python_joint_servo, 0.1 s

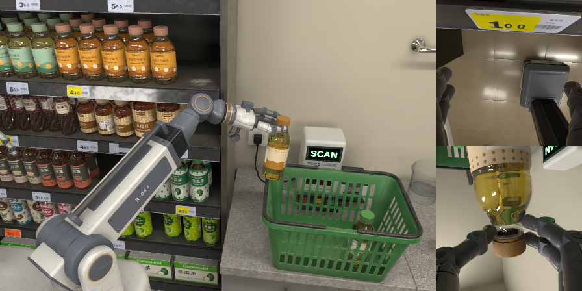R joints 29 112 31 -50 -57 -41, 495 -592 435, 31 -90 -30, 95 32 0, 29, tips 0 -23 145, 12 22 146, -12 24 146. L joints 27 105 137 0 -105 63, 532 414 239, 0 0 -100, 0 -100 0, 126, tips 0 75 145, 12 -74 147, -12 -74 147. Torso joints 715. Camera -427 -553 915, 85 13 -52, 15 -99 -1
right.servo_j([0.501, 1.946, 0.031, -0.875, -0.995, -0.719])
right.gripper.move(0.029)
right.move_thumb(0.000, -0.023, 0.145)
right.move_index(0.012, 0.022, 0.146)
right.move_middle(-0.012, 0.024, 0.146)
left.servo_j([0.470, 1.824, 0.137, 0.000, -1.825, 1.100])
left.gripper.move(0.126)
left.move_thumb(0.000, 0.075, 0.145)
left.move_index(0.012, -0.074, 0.147)
left.move_middle(-0.012, -0.074, 0.147)
torso.move(0.715)

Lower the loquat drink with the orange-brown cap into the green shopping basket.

right.servo_j([0.554, 1.944, 0.042, -0.803, -0.949, -0.788])
right.gripper.move(0.014)
right.move_thumb(0.000, -0.010, 0.140)
right.move_index(0.012, 0.013, 0.143)
right.move_middle(-0.012, 0.012, 0.143)
